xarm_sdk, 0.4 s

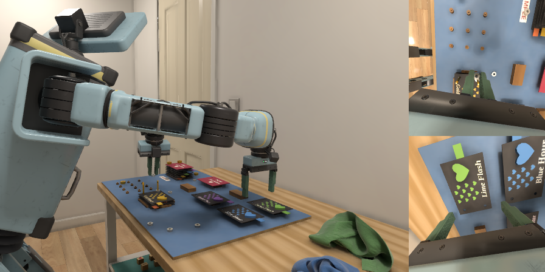R 637 -233 66, -1 3 -100, -100 1 1, 106. L 378 68 100, 4 23 -97, 99 -15 0, 13. Base. Camera -22 -947 358, 52 85 -11, 85 -53 1
right.set_servo_cartesian([636.7, -233.1, 65.7, 179.7, 1.5, -90.6])
right.set_gripper_position(818)
left.set_servo_cartesian([377.7, 68.3, 99.9, 179.9, -13.3, 81.4])
left.set_gripper_position(100)
base.move(0.0, 0.0, 0.0)

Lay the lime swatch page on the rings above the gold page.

right.set_servo_cartesian([643.0, -239.7, 44.2, 180.1, 0.5, -90.6])
left.set_servo_cartesian([333.3, 33.2, 100.0, 180.0, -13.1, 89.3])
left.set_gripper_position(2)
